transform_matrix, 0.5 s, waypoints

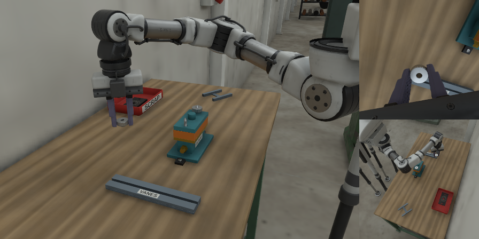R 701 132 1009, 0 0 -100, -84 -54 0, 28. Base. Camera 321 667 1316, 35 -83 -43, -92 -38 -2
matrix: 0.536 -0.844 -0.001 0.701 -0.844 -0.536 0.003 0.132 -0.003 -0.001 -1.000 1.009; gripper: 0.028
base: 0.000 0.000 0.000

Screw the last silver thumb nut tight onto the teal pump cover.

matrix: 0.999 -0.053 -0.003 0.634 -0.053 -0.999 -0.001 0.084 -0.003 0.002 -1.000 1.055; gripper: 0.000
